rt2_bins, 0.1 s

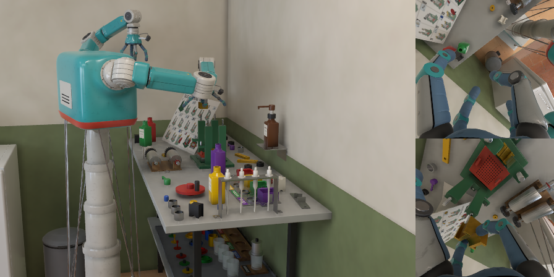R 509 -41 266, 8 27 -96, -95 31 0, 126, tips 0 -98 106, -9 0 109, 0 96 108, -46 0 125. L 310 348 477, 0 0 -100, -12 -99 0, 26, tips 0 20 123, 65 0 123, 0 -20 123, -66 0 123. Base. Camera -662 -2252 646, 46 86 -21, 88 -47 0

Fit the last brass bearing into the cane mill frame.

0 140 137 123 127 129 130 0 128 128 128 128 128 128 128 128 128 128 128 128 128 128 128 128 128 128 202 128 128 128 128 128 128 128 128 128 128 128 128 128 128 128
